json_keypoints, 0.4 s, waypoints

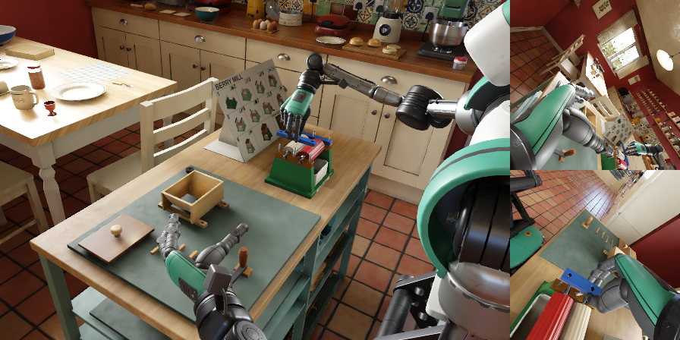R 546 -340 194, 2 2 -100, 2 100 2, 17, tips 15 28 124, 24 60 126, 6 60 125, -10 43 56, -22 41 51. L 410 279 322, 31 -95 8, -95 -30 12, 96, tips 15 12 123, 21 -106 124, 4 -106 125, -13 -107 122, -28 -104 102. Base. Camera 101 672 738, 43 -74 -52, -85 -53 5
{"right": {"points": [543.2, -342.3, 314.4, 545.2, -358.3, 194.1, 546.1, -321.4, 194.8], "thumb": [14.5, 28.2, 124.0], "index": [24.0, 59.7, 125.5], "middle": [6.4, 60.5, 125.0], "ring": [-10.5, 43.2, 55.7], "little": [-21.9, 41.3, 50.8]}, "left": {"points": [372.5, 392.9, 312.8, 355.2, 261.7, 328.7, 464.9, 296.9, 315.2], "thumb": [15.0, 12.0, 123.1], "index": [21.1, -105.6, 124.2], "middle": [4.0, -106.2, 125.3], "ring": [-12.6, -106.9, 121.5], "little": [-28.1, -104.4, 102.2]}, "base": [0.0, 0.0, 0.000]}

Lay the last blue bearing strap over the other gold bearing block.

{"right": {"points": [543.7, -343.1, 299.5, 546.1, -352.6, 179.3, 546.5, -330.3, 179.6], "thumb": [16.8, 46.5, 118.6], "index": [22.1, 49.3, 121.8], "middle": [5.5, 51.5, 121.0], "ring": [-10.7, 43.5, 55.5], "little": [-21.5, 41.3, 50.8]}, "left": {"points": [372.2, 393.1, 313.0, 354.8, 261.9, 328.9, 464.5, 297.0, 315.4]}, "base": [-0.1, -0.1, 0.000]}
